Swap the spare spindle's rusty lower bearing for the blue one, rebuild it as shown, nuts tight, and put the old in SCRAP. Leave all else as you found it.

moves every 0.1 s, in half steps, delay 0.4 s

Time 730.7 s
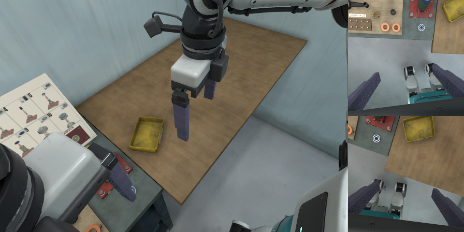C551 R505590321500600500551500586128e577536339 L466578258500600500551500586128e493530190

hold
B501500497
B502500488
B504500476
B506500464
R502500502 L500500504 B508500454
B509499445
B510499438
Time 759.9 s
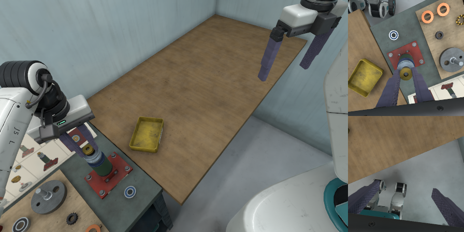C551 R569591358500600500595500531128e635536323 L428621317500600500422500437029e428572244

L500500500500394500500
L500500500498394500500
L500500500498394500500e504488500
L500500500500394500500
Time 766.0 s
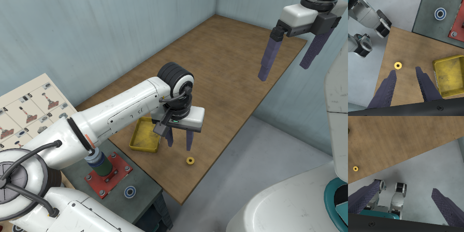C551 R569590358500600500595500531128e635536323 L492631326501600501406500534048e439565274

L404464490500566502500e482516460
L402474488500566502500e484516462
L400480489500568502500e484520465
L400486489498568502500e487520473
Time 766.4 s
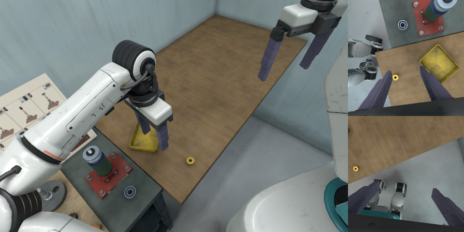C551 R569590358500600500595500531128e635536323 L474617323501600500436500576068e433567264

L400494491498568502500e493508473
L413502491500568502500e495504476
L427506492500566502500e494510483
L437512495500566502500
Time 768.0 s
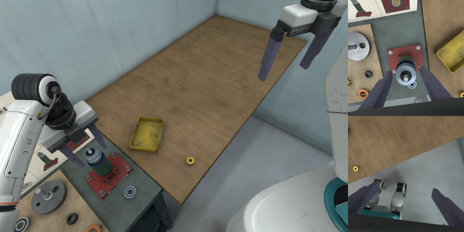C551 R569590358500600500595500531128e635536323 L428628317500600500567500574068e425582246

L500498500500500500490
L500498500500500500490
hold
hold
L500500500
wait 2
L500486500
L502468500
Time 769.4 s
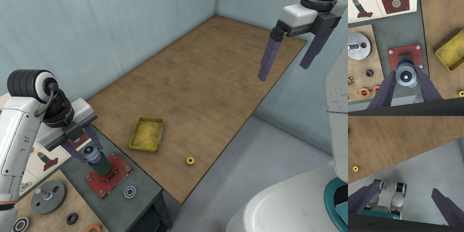C551 R569590358500600500595500531128e635536323 L428624317500600500567500574047e425582246

L532476521
L545484527e511476527
L554490532e515468527
L565496539e518470534
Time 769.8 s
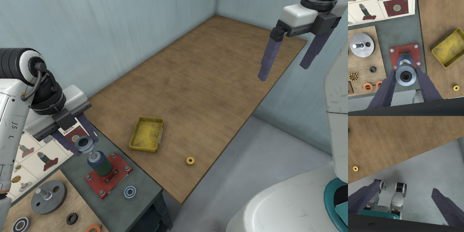C551 R569590358500600500595500531128e635536323 L430613318500600500567500574047e427576250

L575502544e519476542
L582510549
L586516551
L584526551
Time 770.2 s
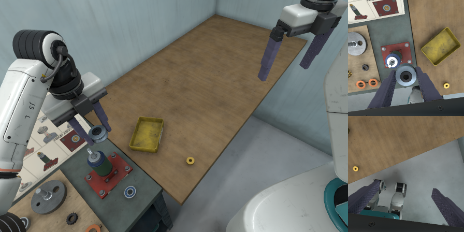C551 R569590358500600500595500531128e635536323 L440611324500600500567500574047e429571254

L584532549
L582540548e530494553
L575548546
L569556543
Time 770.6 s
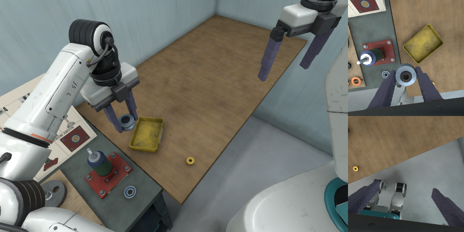C551 R569590358500600500595500531128e635536323 L458614336499600499567501574047e434567266

L565566539
L558576536
L550582531
L537590522
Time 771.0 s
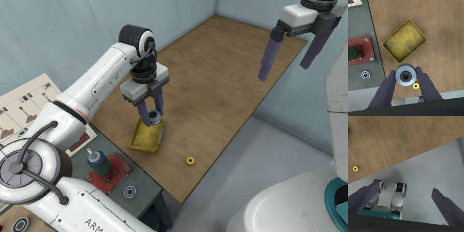C551 R569590358500600500595500531128e635536323 L476624346500600499567501574047e441566279

L526594515
L515588510
L509578505
L504558502
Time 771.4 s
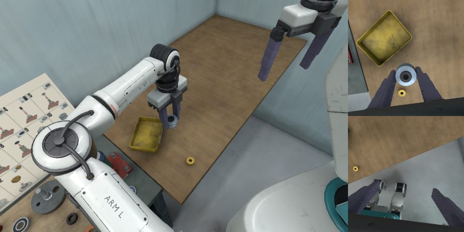C551 R569590358500600500595500531128e635536323 L488641354500600499567501574047e447572290

L500540500
L498528500
L500520500
L500508500
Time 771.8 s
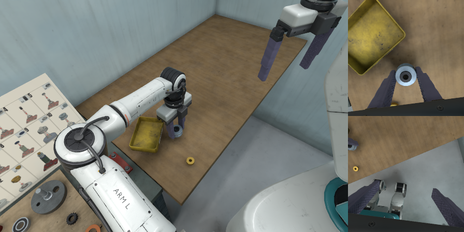C551 R569590358500600500595500531128e635536323 L491660356500600500567500574047e448580295

hold
hold
L500502500500500500519
hold
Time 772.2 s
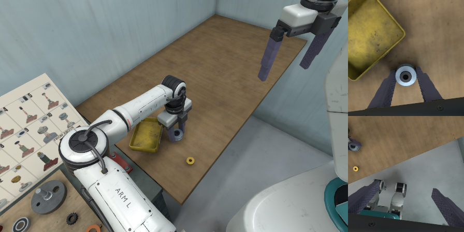C551 R569590358500600500595500531128e635536323 L491666356500600500567500574047e448584296

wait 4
L500490500
L500474500
L498450498
L496424496
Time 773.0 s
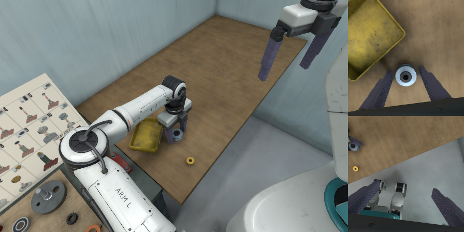C551 R569590358500600500595500531128e635536323 L491666356500600500567500574066e448584296

L487408493
L479402488e493456477
L468404481e489458469
L457408474e484462462
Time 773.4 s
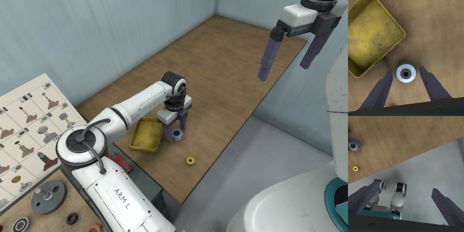C551 R569590358500600500595500531128e635536323 L491660356500600500567500574066e448582295

L448418467498500500490
L438426462
L429436459
L425446456
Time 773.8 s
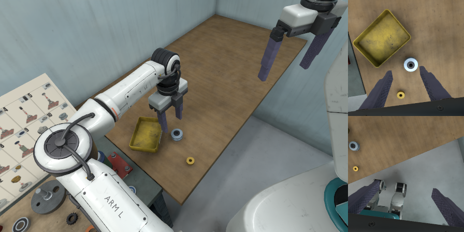C551 R569590358500600500595500531128e635536323 L486639353500600500567500574066e446573289

L420454452
L416462451
L414472449e473502439
L412480447
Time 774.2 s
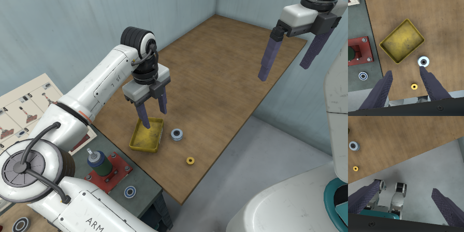C551 R569590358500600500595500531128e635536323 L473622345500600500567500574066e440568278

L414486447
L418494452
L429502459
L440508464
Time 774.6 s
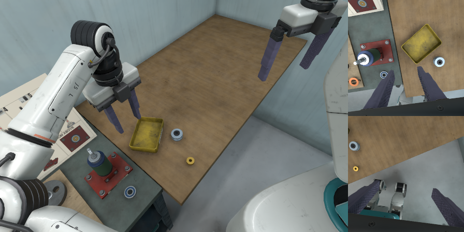C551 R569590358500600500595500531128e635536323 L452612332501600500567499574056e432569261

L451514471
L463522478
L476534486
L491548495
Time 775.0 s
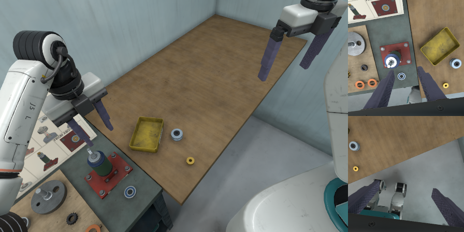C551 R569590358500600500595500531128e635536323 L436611323501600500567500574056e429573254

L498558498
L500562500e495518487
L500556502e497512486
L500542502
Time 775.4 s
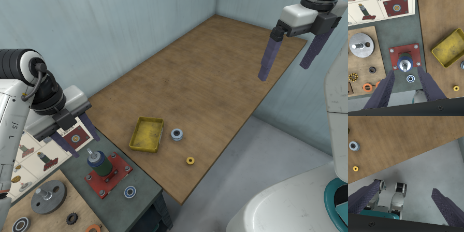C551 R569590358500600500595500531128e635536323 L428616317500600500567500574056e427577248

L500524500
hold
hold
L502500500502500500460
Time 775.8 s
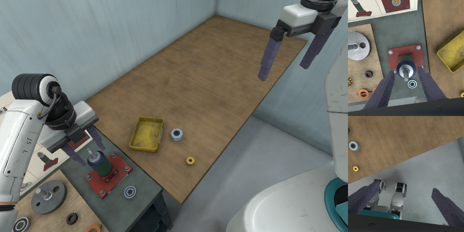C551 R569590358500600500595500531128e635536323 L428629317500600499567500574056e425581245

L500500500500500500460
L500500500500500500460
hold
L500500500500500500460
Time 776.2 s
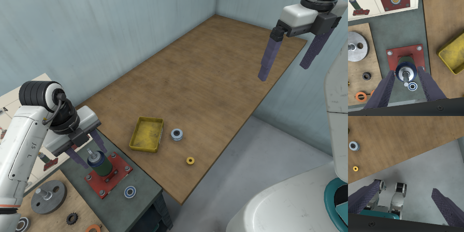C551 R569590358500600500595500531128e635536323 L428633317500600500567500574056e425582244

L500498500500500500490
L500498500500500500490
L500498500500500500490
hold
